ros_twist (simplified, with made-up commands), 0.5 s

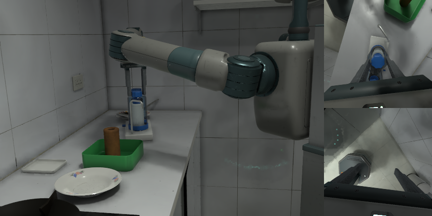R 365 -374 159, 0 0 -100, 0 -100 0, 128. L 728 229 209, 0 0 -100, 18 98 0, 60. Base. Camera -621 963 459, 82 -53 -21, -55 -84 -4

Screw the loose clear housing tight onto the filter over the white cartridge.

right_twist: {linear: {x: 0.000, y: 0.000, z: 0.000}, angular: {x: 0.00, y: 0.00, z: 0.00}}
right_gripper: {position: 0.128}
left_twist: {linear: {x: 0.000, y: 0.001, z: 0.000}, angular: {x: 0.01, y: 0.00, z: 1.97}}
left_gripper: {position: 0.060}
cmd_vel: {linear: {x: 0.000, y: 0.000}, angular: {z: 0.000}}
